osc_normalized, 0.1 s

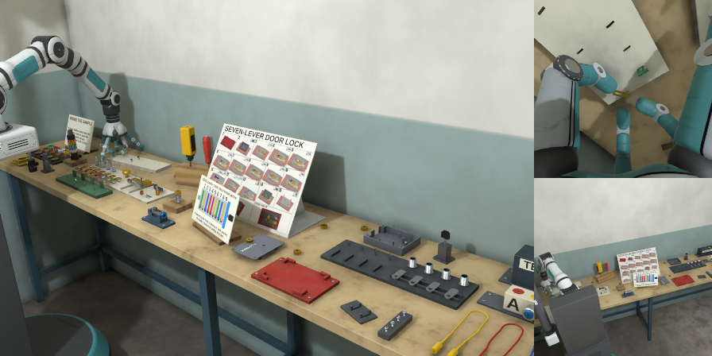R 701 146 23, 0 0 -100, 6 100 0, 33, tips 0 -25 133, 113 -37 129, 14 19 132, -14 20 132, -109 -35 133. Base. Camera -876 -1740 750, 77 53 -35, 55 -83 -5

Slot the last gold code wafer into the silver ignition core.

[0.005, -0.004, 0.000, 0.000, 0.000, 0.097, 0.62, 0.000, -0.013, 0.000, 0.000, 0.000, 0.000, 0.006, 0.006, 0.000, -0.006, 0.006, 0.000, 0.000, 0.000, 0.000, 0.000, 0.000, 0.000]
